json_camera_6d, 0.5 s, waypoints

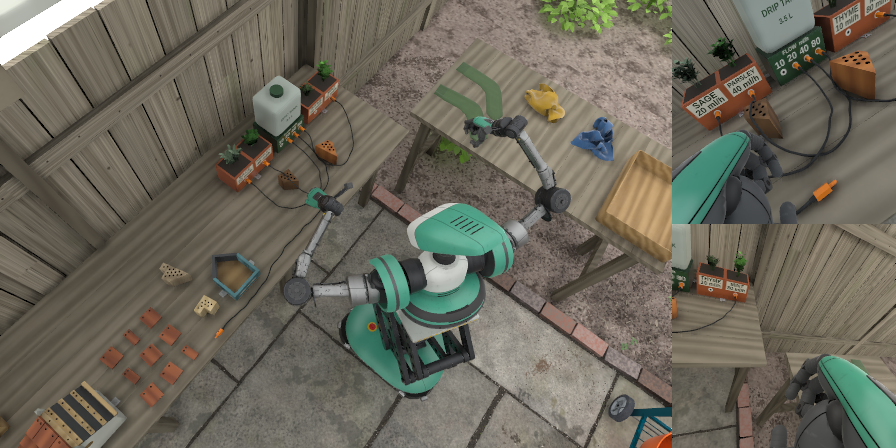R 511 -329 1708, -29 47 83, -34 -87 37, 17, tips 17 24 106, 17 70 108, 6 43 75, -10 40 66, -22 39 59. L -59 -90 1796, 9 27 96, 72 65 -25, 17, tips 16 -24 106, 17 -67 106, 6 -44 73, -10 -40 65, -21 -39 59. Base. Camera 1678, 8 -42 -91
{"right": {"position": [0.511, -0.329, 1.708], "rotation": [-0.895, 0.175, -0.411, -0.338, -0.866, 0.368], "gripper": 0.017, "thumb": [0.017, 0.024, 0.106], "index": [0.017, 0.070, 0.108], "middle": [0.006, 0.043, 0.075], "ring": [-0.010, 0.040, 0.066], "little": [-0.022, 0.039, 0.059]}, "left": {"position": [-0.059, -0.090, 1.796], "rotation": [0.692, -0.708, 0.141, 0.717, 0.651, -0.250], "gripper": 0.017, "thumb": [0.016, -0.024, 0.106], "index": [0.017, -0.067, 0.106], "middle": [0.006, -0.044, 0.073], "ring": [-0.010, -0.040, 0.065], "little": [-0.021, -0.039, 0.059]}, "base": [0.000, 0.000, 0.000]}

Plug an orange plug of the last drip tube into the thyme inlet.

{"right": {"position": [0.512, -0.329, 1.708], "rotation": [-0.895, 0.174, -0.411, -0.338, -0.866, 0.368], "gripper": 0.018, "thumb": [0.017, 0.024, 0.106], "index": [0.017, 0.070, 0.108], "middle": [0.006, 0.043, 0.075], "ring": [-0.010, 0.040, 0.065], "little": [-0.021, 0.039, 0.059]}, "left": {"position": [-0.051, -0.082, 1.860], "rotation": [0.596, -0.786, 0.163, 0.800, 0.565, -0.202], "gripper": 0.007, "thumb": [0.018, -0.024, 0.106], "index": [0.017, -0.069, 0.107], "middle": [0.006, -0.043, 0.075], "ring": [-0.010, -0.041, 0.066], "little": [-0.021, -0.040, 0.060]}, "base": [0.000, 0.000, 0.000]}
